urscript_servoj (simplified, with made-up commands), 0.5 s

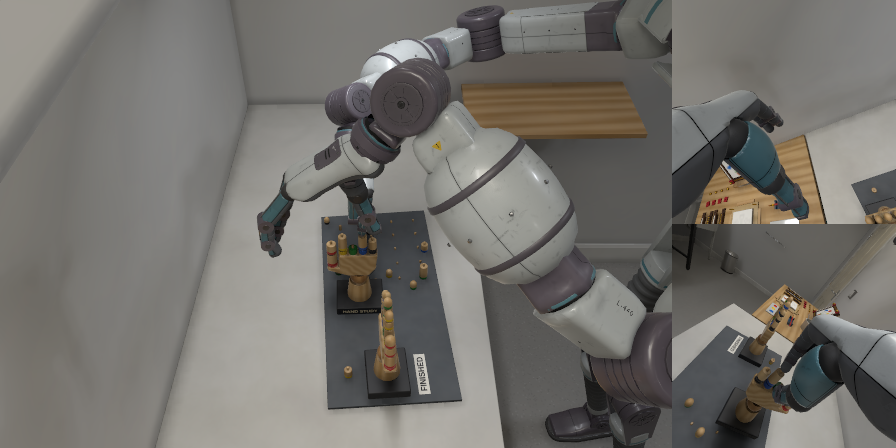R joints 71 47 -65 90 105 -59 -51, 700 -138 244, 4 17 -98, 16 97 17, 12, tips 21 36 153, 23 82 155, 8 54 93. L joints 87 33 -42 90 49 -101 35, 803 205 569, 0 0 -100, -100 0 0, 119, tips 22 14 152, 30 -130 154, 6 -130 154. Torso joints 554. Base. Camera 841 861 1215, -6 -72 -69, -99 14 -5
right: servoj([1.2462, 0.8250, -1.1393, 1.5792, 1.8390, -1.0304, -0.8968])
right: rq_move(229)
right: set_thumb([0.021, 0.036, 0.153])
right: set_index([0.023, 0.082, 0.155])
right: set_middle([0.008, 0.054, 0.093])
left: servoj([1.5148, 0.5801, -0.7393, 1.5679, 0.8531, -1.7576, 0.6043])
left: rq_move(0)
left: set_thumb([0.022, 0.014, 0.152])
left: set_index([0.030, -0.130, 0.154])
left: set_middle([0.006, -0.130, 0.154])
set_torso([0.554])
set_base([0.000, 0.000, 0.0000])

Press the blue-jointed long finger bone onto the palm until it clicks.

right: servoj([1.2523, 0.8689, -1.1430, 1.6678, 1.8024, -1.0405, -0.8264])
right: rq_move(232)
right: set_thumb([0.021, 0.035, 0.153])
right: set_index([0.023, 0.079, 0.155])
left: servoj([1.5199, 0.5819, -0.7365, 1.5769, 0.8543, -1.7639, 0.6079])
set_base([0.000, 0.000, -0.0002])
